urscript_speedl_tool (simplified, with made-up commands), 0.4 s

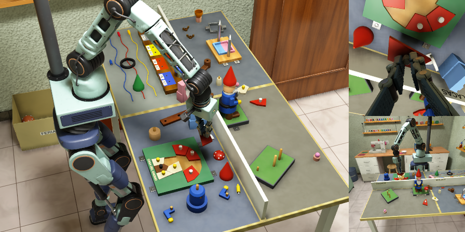R 94 1277 1249, 10 98 16, -83 0 55, 13. Base. Camera 1441, -1 69 72, 100 2 0

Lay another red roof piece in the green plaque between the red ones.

speedl(in_tool([0.151, 0.112, 0.082, -0.06, 0.00, -0.23]), a=5)
rq_move(255)
set_base([0.000, 0.000, 0.000])
